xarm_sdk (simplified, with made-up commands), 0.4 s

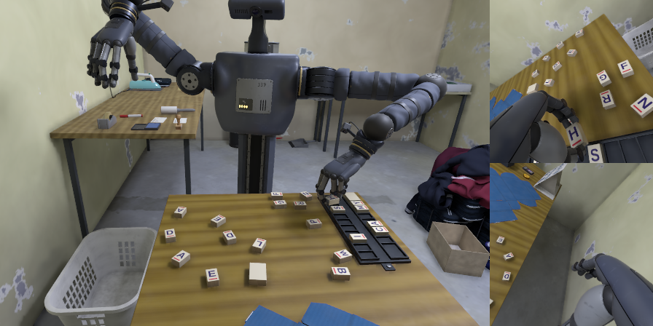R 478 -274 367, 0 0 -100, 100 0 0, 96, tips 15 -12 123, 21 106 124, 4 106 125, -13 107 122, -28 104 102. L 401 255 65, 1 0 -100, -50 87 0, 31, tips 15 -22 124, 23 -68 125, 7 -67 125, -10 -42 58, -22 -41 52. Base. Camera 1180 111 465, -92 -12 -38, -14 99 3
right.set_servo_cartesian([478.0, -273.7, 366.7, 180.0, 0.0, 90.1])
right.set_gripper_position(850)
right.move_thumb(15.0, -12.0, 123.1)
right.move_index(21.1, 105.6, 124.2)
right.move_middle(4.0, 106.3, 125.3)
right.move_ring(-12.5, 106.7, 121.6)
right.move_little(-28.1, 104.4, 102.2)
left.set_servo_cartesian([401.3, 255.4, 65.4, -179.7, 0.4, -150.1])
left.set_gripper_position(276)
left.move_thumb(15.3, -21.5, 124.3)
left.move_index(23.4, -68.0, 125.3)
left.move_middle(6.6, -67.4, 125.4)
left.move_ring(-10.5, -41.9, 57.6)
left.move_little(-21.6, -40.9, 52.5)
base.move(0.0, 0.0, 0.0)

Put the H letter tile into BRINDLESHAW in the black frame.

right.set_servo_cartesian([478.0, -273.7, 366.6, 180.0, 0.0, 90.0])
left.set_servo_cartesian([363.4, 271.6, 54.1, -179.9, 0.1, -164.1])
left.set_gripper_position(143)
left.move_thumb(16.1, -29.2, 123.0)
left.move_index(22.9, -64.2, 124.6)
left.move_middle(6.4, -62.7, 123.8)
left.move_ring(-10.6, -42.1, 57.2)
left.move_little(-21.3, -40.9, 52.5)
